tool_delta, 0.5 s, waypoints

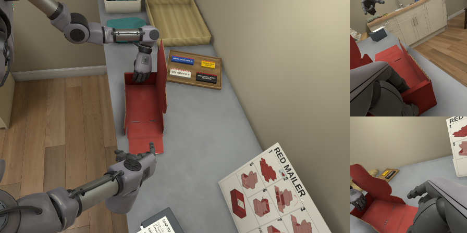R -34 769 418, -40 52 75, 92 21 34, 72, tips 15 -12 123, 26 105 125, 5 44 74, -11 40 66, -27 38 60. L -81 939 902, -25 97 -2, -10 0 99, 3, tips 16 -36 124, 21 -54 126, 5 -54 125, -11 -54 121, -29 -53 109. Base. Camera 986, 10 80 59, 99 -12 0

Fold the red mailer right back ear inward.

R500500500500500500499t500501501i500499501m500499501r500500500l500500500 L481462503500500503497t502473489i498519492m500508496r500502499l499502499 B493527515
